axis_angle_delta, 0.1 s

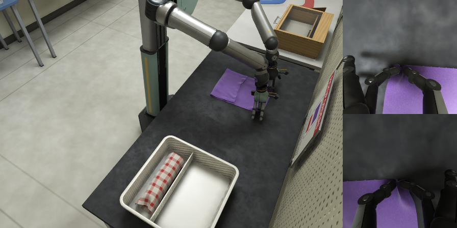R 712 -107 18, 27 1 -96, 1 -100 0, 6, tips 0 -17 142, 23 96 134, 0 7 141, -23 96 134. L 712 114 19, 29 0 -96, 1 -100 0, 5, tips 0 15 143, 23 -97 134, 0 -7 142, -23 -97 134. Base. Camera 756 -1247 1147, -33 56 -76, 86 51 0

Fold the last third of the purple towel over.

right position: 0.0 0.2 -0.2; rotation: -0.83 0.45 -0.34 0.3; gripper: 0.0; thumb: 0.0 0.7 -0.1; index: 0.0 -0.7 0.5; middle: 0.0 -0.3 0.0; ring: 0.0 -0.6 0.5
left position: 0.0 -0.2 -0.1; rotation: 0.95 0.06 0.31 0.2; gripper: 0.0; thumb: 0.0 -0.7 -0.1; index: 0.0 0.7 0.5; middle: 0.0 0.5 -0.1; ring: 0.0 0.7 0.5
base: 0.0 0.0 0.0
